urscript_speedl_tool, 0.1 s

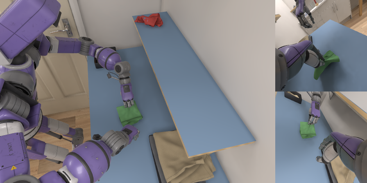R -67 780 364, 0 100 0, 47 0 88, 28, tips 15 26 124, 21 68 125, 4 68 125, -13 69 122. L -89 849 618, 1 100 -5, -24 5 97, 0, tips 15 -40 125, 21 -52 126, 4 -50 125, -13 -47 122. Base. Camera 1700, -2 76 65, 100 3 0

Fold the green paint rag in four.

speedl(in_tool([0.000, 0.000, 0.000, 0.00, 0.00, 0.00]), a=5) # right
rq_move(182) # right
set_thumb([0.000, 0.000, 0.000]) # right
set_index([0.000, 0.000, 0.000]) # right
set_middle([0.000, 0.000, 0.000]) # right
set_ring([0.000, 0.000, 0.000]) # right
speedl(in_tool([-0.001, -0.004, -0.065, 0.00, 0.00, 0.00]), a=5) # left
rq_move(255) # left
set_thumb([0.000, 0.000, 0.000]) # left
set_index([0.000, 0.000, 0.000]) # left
set_middle([0.000, 0.000, 0.000]) # left
set_ring([0.000, 0.000, 0.000]) # left
set_base([0.000, 0.000, 0.00])
